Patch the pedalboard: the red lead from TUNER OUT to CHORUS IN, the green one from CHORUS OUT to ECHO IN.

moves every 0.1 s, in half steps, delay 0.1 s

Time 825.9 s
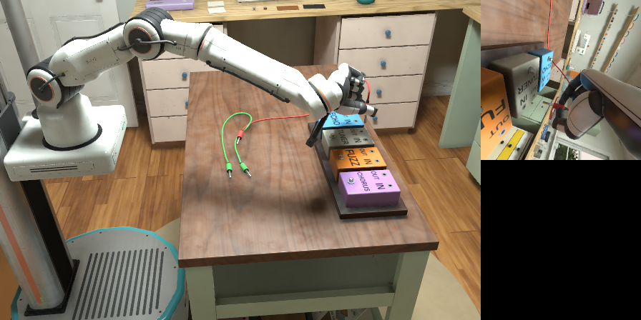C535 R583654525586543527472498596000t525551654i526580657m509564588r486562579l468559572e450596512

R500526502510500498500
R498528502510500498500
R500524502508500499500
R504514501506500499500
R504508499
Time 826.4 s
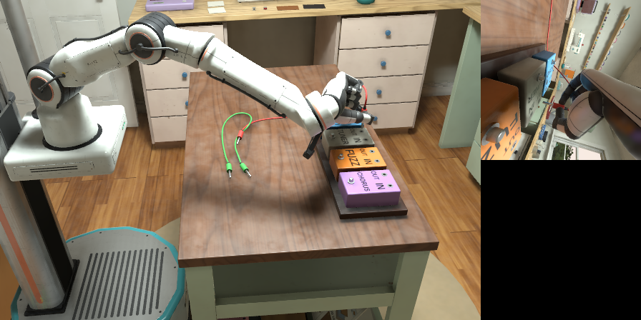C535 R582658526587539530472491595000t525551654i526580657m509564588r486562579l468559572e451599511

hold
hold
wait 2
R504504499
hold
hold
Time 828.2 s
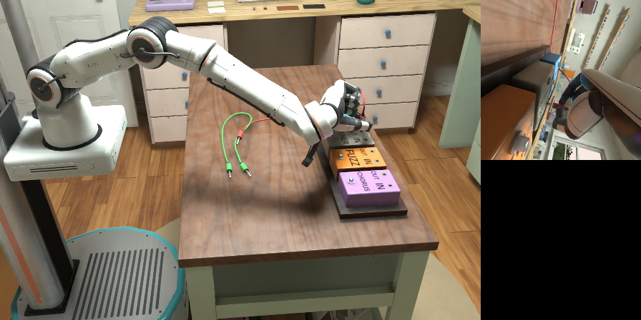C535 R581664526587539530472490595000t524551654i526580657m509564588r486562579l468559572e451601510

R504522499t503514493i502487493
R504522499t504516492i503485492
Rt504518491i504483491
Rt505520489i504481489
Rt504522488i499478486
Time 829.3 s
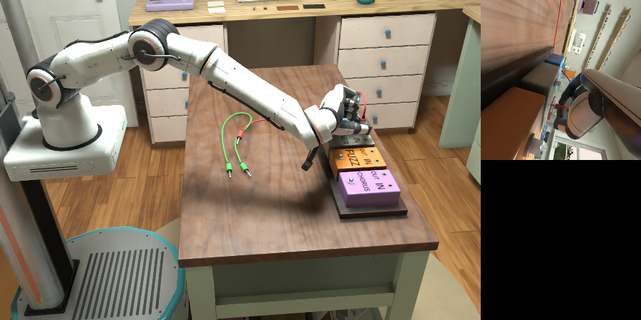C535 R581666526587539530472491595000t523552655i526579658m509564589r486562579l468559572e452602510

R504498501t500499500i499500500
R506490501t500499500i500501500
R508482501t500498500i500502500
R510478500t500498500i500503500
R513482502t499496499i499505499m500500501r500500501l500500501
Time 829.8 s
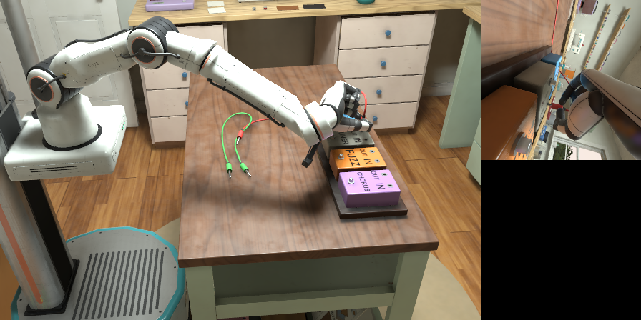C535 R582662526587539530472490595003t523549655i526582658m509564589r486562579l468559572e451601510

R510488500t501495500i499507499m500499507r500499502l500499502
R510494500t501498500i499504499m500497510r500497508l501497507
Rt502500500i500501500m500498511r500498505l502496507
Rm500500508r500498509l501498507
R504504499r500498507l501500505
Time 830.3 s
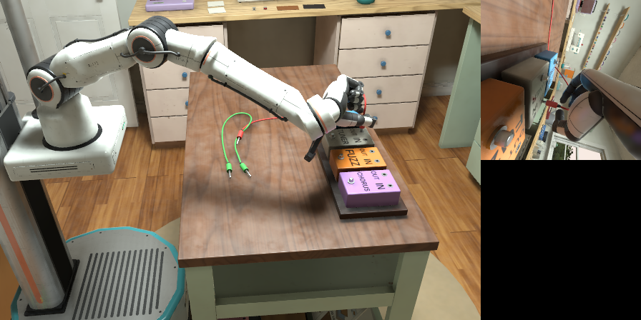C535 R583660526587539530472490595007t524546654i525587657m509561602r486559587l469555580e451601510

Rm500500503r500499506l500501504
Rt500501500i500498499m500500503r500500503l501500503
R506504499t500505500i500494500
R508506501
Ri501495500
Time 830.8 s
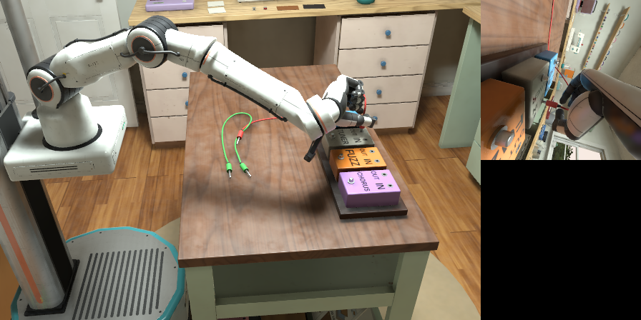C535 R583660526587539530472490595001t524550654i525583657m509562606r486557594l470556584e451601510

R506506499t500503500i501494499
hold
R504506499t500503500i500495500
R504514501t500504500i499500500
R504522501t500499500i500499500
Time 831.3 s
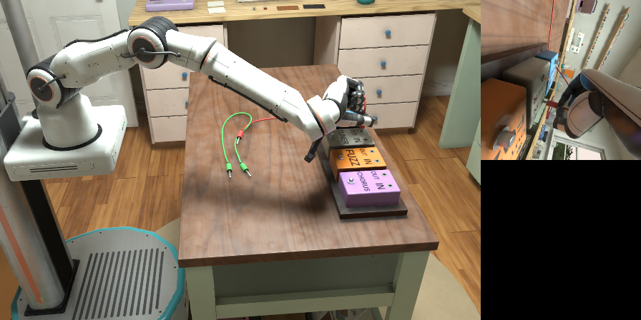C535 R583661527587539530472490595000t524553655i526578657m509562606r486557594l470556584e452601510

R504528499t502506497i502492496m499500498r500500499l500500499
R504530499t503514492i503484491m500499495r500500496l501500496
R504534499t505523488i505478486
R504540499m500500495r500500496l501501496
R504536499t505521489m500500495r500500496l501501496
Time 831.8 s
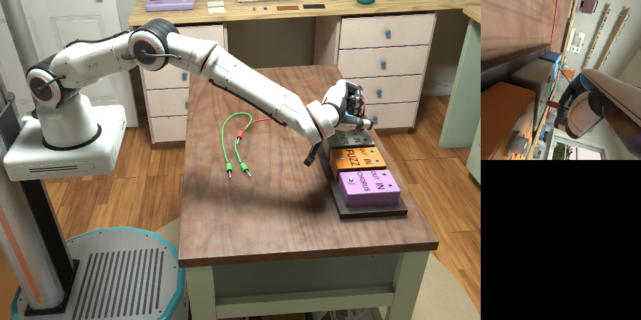C535 R583665527587539530472490595000t522554654i526577656m509562599r486557589l470556580e452603510

Rr500500496
R504520499m500500496r500501496l500501497
R504514499m500500496r500501496l500501497
R504512499
Rm500500496r499501496l500501497
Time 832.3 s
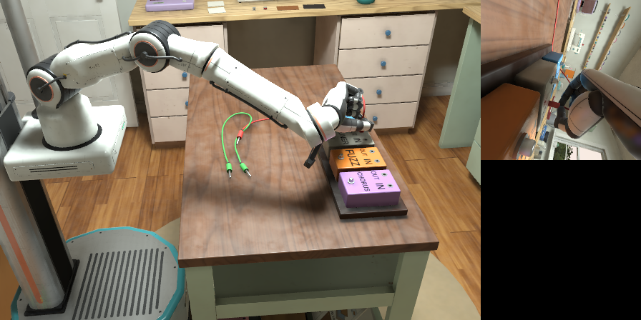C535 R583665527587539530472490595000t523554654i526577656m509561594r486558583l470558575e452603510

hold
Rm500501497r499502498l500501498
Rl500501499
R504508499t504515492i503485491m500501501r500501501l500500501
R504504499t503502498i501499497m500500506r500499502l501498505
R504504497t501491502i498510500m499499513r500499508l501498507
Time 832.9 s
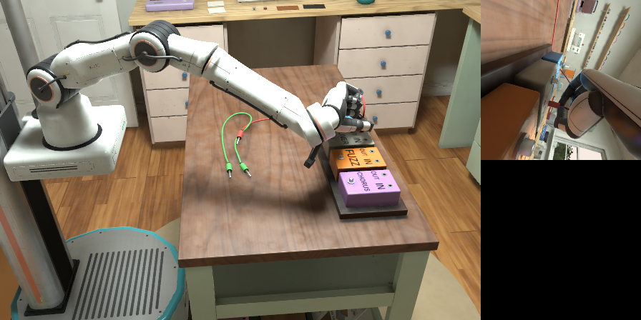C535 R583664527587539530472490595000t524554654i528577656m509563591r486560581l469559573e452603510

R502506498t500489502i497513500m499499513r500498507l501497509
R500504498t500489502i497513501r500499504
R497498496t500495500i498505501r500500503
R486496492t500499499i499500500r500500503l501500502
R474492490t500501499r500500503
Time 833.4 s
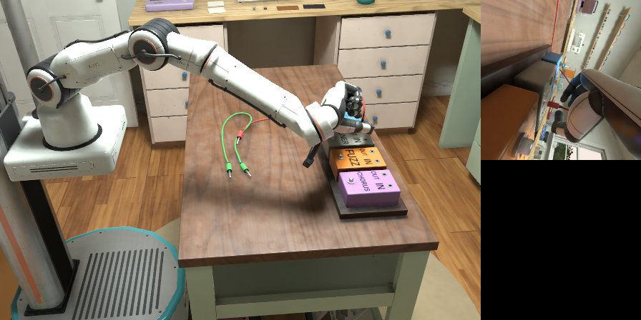C535 R581664526587539530472490595013t524542655i524591657m509561605r486558590l469555583e451600510

R462480490498498502500r500500503
R450472492497494505500i500499500
R437462499488488512500r500499502
R430458504481480521500
R427458513474474527500
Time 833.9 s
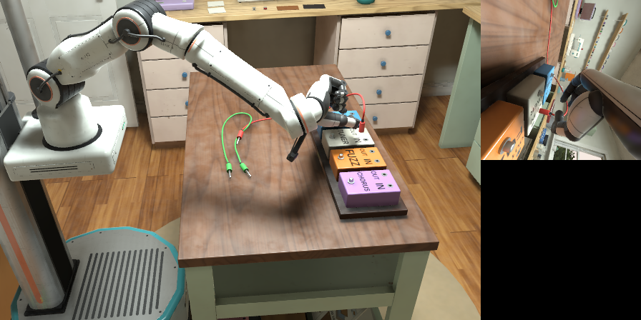C535 R567656525584545532467495594011t524543655i525591657m509561605r486557594l470555584e442584511

R428468520471472531500
R428474529469472534500
R427482535468472536500
R424490542468472538500
R424498544470474540500
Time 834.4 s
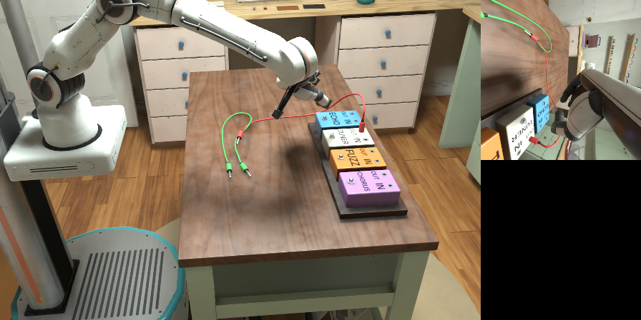C535 R544650532560573533445507583011t524543655i525590657m509561605r486557594l470555584e436574519

R425508545471476542500
R423516550471476542500
R428524551471474542500
R434530550466472540500
R441536549464474539500
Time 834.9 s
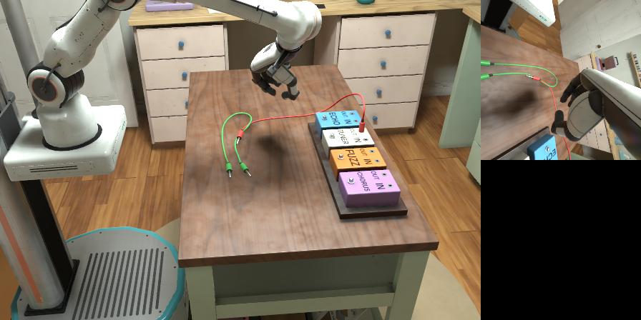C535 R520654543525595519425506566011t524543655i525590657m509561605r486557594l470555584e437572531

R445542548460474537500
R451548543457474534500
R457554542455474532500
R466560538456476530500
R475566533460478525500
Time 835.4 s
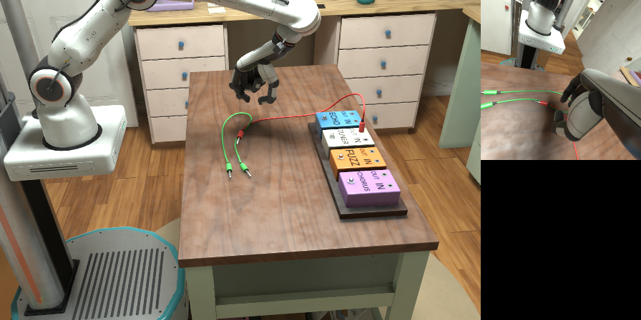C535 R503665553496599484410503544011t524543655i525590657m509561605r486557594l470555584e444580547

R485560521467482518500
R494552513474488515500
R501536506485494509500
R504522501494498503500
R506510501498498500500
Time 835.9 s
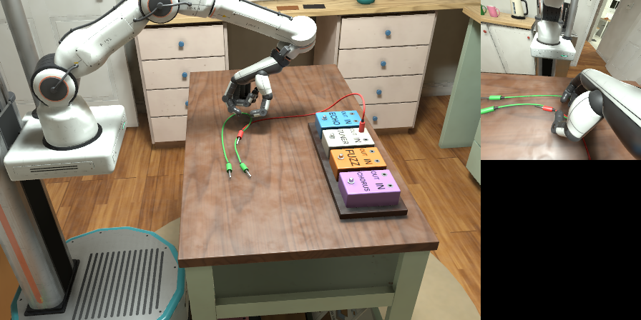C535 R499678556486591460405500533011t524543655i525590657m509561605r486557594l470555584e450590556

hold
hold
hold
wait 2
R506500497
hold
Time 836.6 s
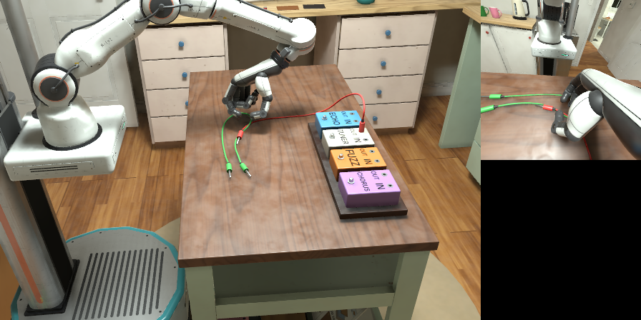C535 R499678557487591460405500532011t524543655i525590657m509561605r486557594l470555584e450590556

hold
hold
R500506490502498500500
R492512479506496499500
R484520468512492498500
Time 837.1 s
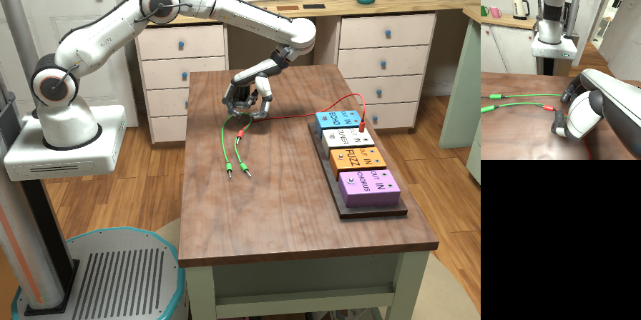C535 R498679555488591461405501531011t524543655i525590657m509561605r486557594l470555584e449588555

R482530467516488497500
R490534477512490498500
R498534490506496499500
R504528497
R504524499
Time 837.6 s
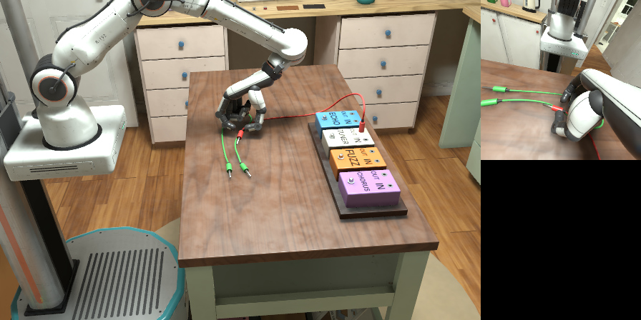C535 R495687550492594468403500525011t524543655i525590657m509561605r486557594l470555584e447584552

R504518499
R504512499
hold
hold
hold
